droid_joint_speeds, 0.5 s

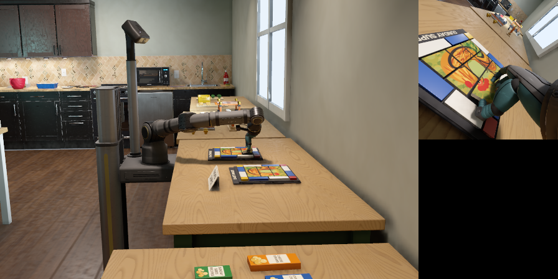R joints 54 73 81 50 -34 99 -85, 513 -131 33, -11 1 -99, 5 100 0, 28, tips 13 13 91, 13 68 91, 5 37 53. Torso joints 453. Base. Camera 259 -2117 476, 4 98 -19, 100 -4 -1

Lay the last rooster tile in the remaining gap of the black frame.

[0.03, 0.01, -0.01, 0.04, 0.00, -0.04, 0.01, 0.84, 0.000, 0.000, 0.000, 0.000, 0.000, 0.000, 0.000, 0.000, 0.000, 0.000, 0.000, 0.000, 0.000]
